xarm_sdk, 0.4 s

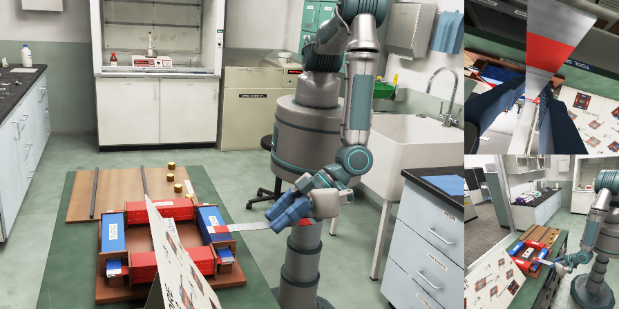R 143 587 986, 69 28 -67, -38 92 -1, 29. Base. Camera 172 1477 1492, 9 -93 -35, -99 -12 6
arm.set_servo_cartesian([142.6, 587.0, 986.0, -179.6, 48.0, -157.0])
arm.set_gripper_position(276)
base.move(0.0, 0.0, 0.0)

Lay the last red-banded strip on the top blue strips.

arm.set_servo_cartesian([88.5, 623.7, 961.7, -180.2, 48.4, -157.5])
arm.set_gripper_position(0)
